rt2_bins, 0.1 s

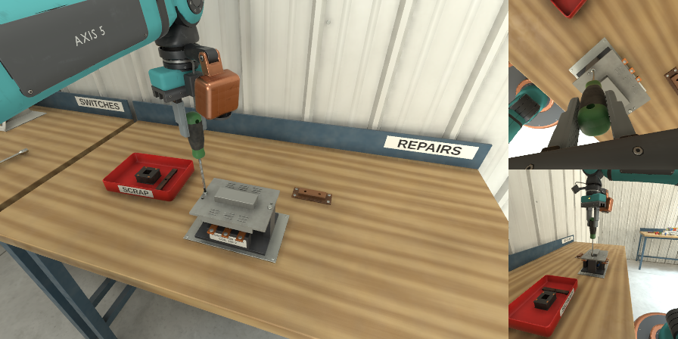R 562 -5 269, 0 0 -100, 90 -44 0, 31. Base. Camera 146 -290 515, 76 28 -59, 34 -94 -2

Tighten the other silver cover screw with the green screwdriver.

0 129 128 130 128 128 111 255 128 128 128
